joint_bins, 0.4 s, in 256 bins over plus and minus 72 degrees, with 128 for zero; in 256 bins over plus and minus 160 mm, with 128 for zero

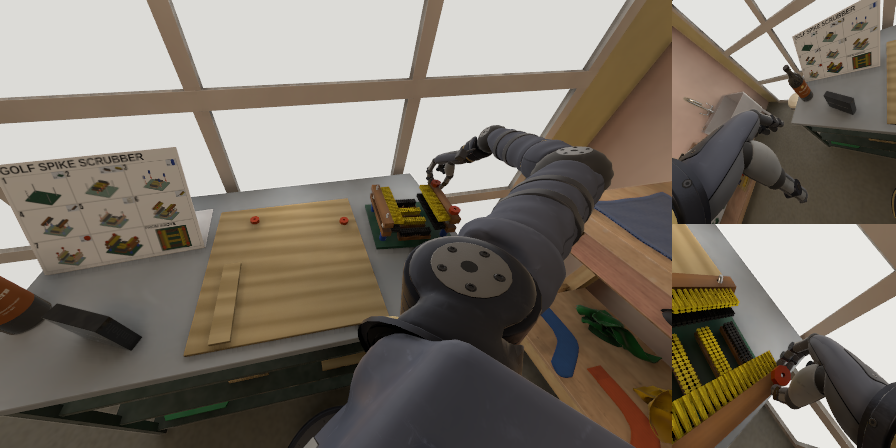R joints 80 107 -101 49 138 -51 -56, 236 -836 134, 0 0 -100, 95 -31 0, 29, tips 15 25 125, 24 68 126, 6 69 126, -10 40 66, -21 39 60. L joints 4 118 36 118 111 -79 43, 401 303 462, 0 0 -100, -100 0 0, 96, tips 15 12 123, 21 -106 124, 4 -106 125, -13 -107 122, -28 -104 102. Torso joints 776. Base. Head -52 44. Camera 100 -65 603, 44 -57 -70, -79 -61 0

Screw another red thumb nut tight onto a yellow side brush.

101 135 140 152 108 156 185 25 130 147 123 127 117 126 127 118 126 128 128 124 128 129 125 128 128 128 128 128 128 128 255 128 128 128 128 128 128 128 128 128 128 128 128 128 128 128 128 128 128 128 128 128
